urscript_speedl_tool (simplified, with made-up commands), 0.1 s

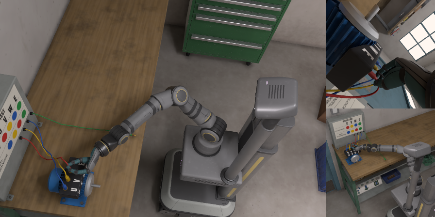R -247 1102 436, -99 -2 -16, 16 -1 -99, 0, tips 12 32 105, 20 46 106, 5 43 105. Base. Camera 1285, 7 84 54, 100 -9 0

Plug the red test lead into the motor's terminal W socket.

speedl(in_tool([0.029, -0.001, 0.002, 0.00, 0.00, 0.00]), a=5)
rq_move(255)
set_thumb([0.004, 0.026, -0.011])
set_index([-0.003, -0.010, -0.005])
set_middle([-0.001, -0.011, -0.006])
set_base([0.000, 0.000, 0.00])
